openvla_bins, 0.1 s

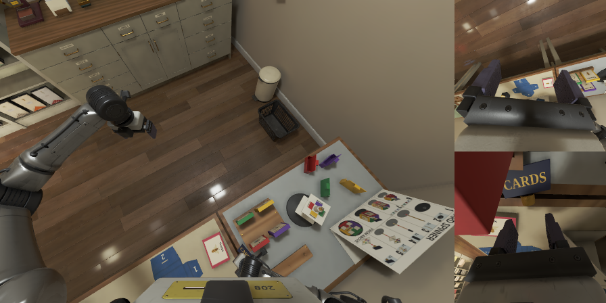R 67 532 766, -15 48 86, 69 68 -26, 50. L -326 -70 605, 0 35 94, 100 0 0, 94. Base. Camera 984, 0 -35 -94

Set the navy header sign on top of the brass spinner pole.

128 131 135 128 128 128 135 128 128 128 128 128 128 255 128 128 128
